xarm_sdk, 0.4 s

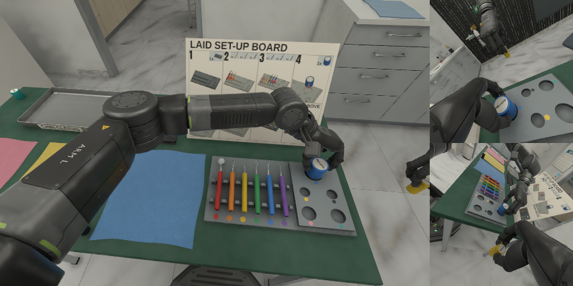R 349 -448 102, 0 0 -100, 34 94 0, 17, tips 15 29 124, 23 60 125, 6 61 125, -10 43 56, -22 42 51. L 403 -244 59, -11 -14 -98, -18 98 -12, 39, tips 15 -18 124, 24 -72 125, 6 -72 126, -10 -43 56, -22 -42 51. Base. Head 6 49. Camera 93 4 516, 62 7 -78, 10 -100 -1
right.set_servo_cartesian([349.3, -448.3, 102.4, 180.0, 0.0, 159.9])
right.set_gripper_position(147)
right.move_thumb(15.1, 29.2, 124.2)
right.move_index(23.2, 60.4, 125.3)
right.move_middle(6.1, 61.2, 125.2)
right.move_ring(-10.2, 43.3, 55.8)
right.move_little(-22.0, 42.0, 50.8)
left.set_servo_cartesian([402.7, -243.5, 58.9, -173.0, -7.9, -170.6])
left.set_gripper_position(346)
left.move_thumb(15.4, -18.3, 124.2)
left.move_index(23.8, -72.3, 125.3)
left.move_middle(5.9, -72.5, 125.6)
left.move_ring(-10.1, -43.1, 56.0)
left.move_little(-21.7, -41.6, 51.4)
base.move(0.0, 0.0, 0.0)
head.move(5.6, 48.7)

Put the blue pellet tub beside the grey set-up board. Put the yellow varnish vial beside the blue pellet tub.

right.set_servo_cartesian([349.3, -448.2, 102.5, 180.0, 0.0, 159.9])
right.set_gripper_position(17)
right.move_thumb(16.6, 43.2, 120.2)
right.move_index(22.5, 53.9, 123.2)
right.move_middle(5.9, 54.4, 122.4)
right.move_ring(-10.5, 42.7, 56.1)
right.move_little(-21.4, 41.2, 51.1)
left.set_servo_cartesian([402.2, -243.8, 56.1, -173.0, -7.9, -170.6])
left.set_gripper_position(213)
left.move_thumb(16.7, -33.4, 121.2)
left.move_index(22.5, -64.7, 124.1)
left.move_middle(6.0, -65.0, 123.2)
left.move_ring(-10.3, -43.4, 55.7)
left.move_little(-21.2, -41.1, 51.8)
base.move(0.0, -0.1, 0.0)
head.move(5.8, 48.6)
